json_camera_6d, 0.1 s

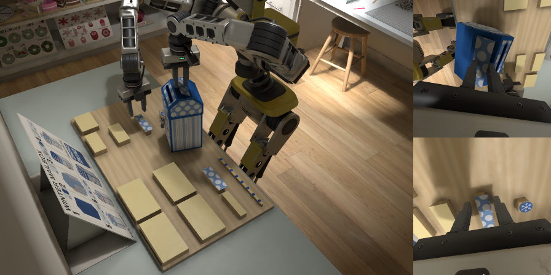R -261 -103 1462, -2 71 70, 83 -38 40, 42. L -83 -177 1250, -4 72 69, -96 16 -22, 20. Base. Camera 1018, 2 -72 -70
{"right": {"position": [-0.261, -0.103, 1.462], "rotation": [-0.554, -0.589, 0.588, 0.832, -0.379, 0.405], "gripper": 0.042}, "left": {"position": [-0.083, -0.177, 1.250], "rotation": [0.265, 0.675, -0.688, -0.964, 0.159, -0.215], "gripper": 0.020}, "base": [0.000, 0.000, 0.000]}

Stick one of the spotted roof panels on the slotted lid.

{"right": {"position": [-0.261, -0.103, 1.462], "rotation": [-0.554, -0.589, 0.588, 0.832, -0.379, 0.405], "gripper": 0.042}, "left": {"position": [-0.083, -0.177, 1.250], "rotation": [0.265, 0.675, -0.688, -0.964, 0.161, -0.213], "gripper": 0.020}, "base": [0.000, 0.000, 0.000]}
